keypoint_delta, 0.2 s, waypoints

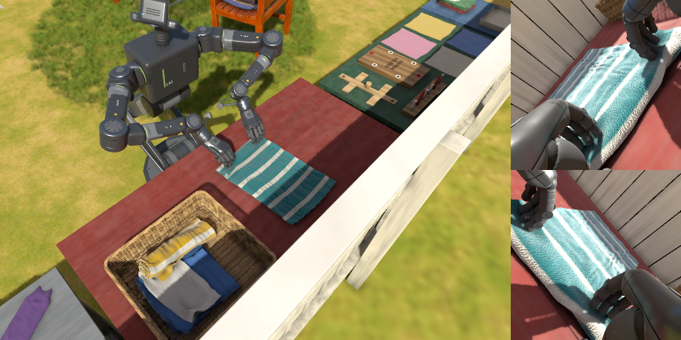R -112 1150 943, 17 97 -16, 90 -22 -38, 38, tips 15 19 125, 21 73 126, 4 73 125, -12 73 122, -27 76 109. L 5 1150 1081, 17 97 -16, -42 22 88, 39, tips 15 -20 124, 21 -74 125, 4 -73 125, -13 -73 121, -27 -75 109. Base. Camera 1951, 1 79 61, 100 -2 0

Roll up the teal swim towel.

R500504500514497494486503506t500507500i500489499m500492500r500492500l500494500 L502503500503497490494502509t500495500i500506500m500507500r500507500l500508500 B500500500
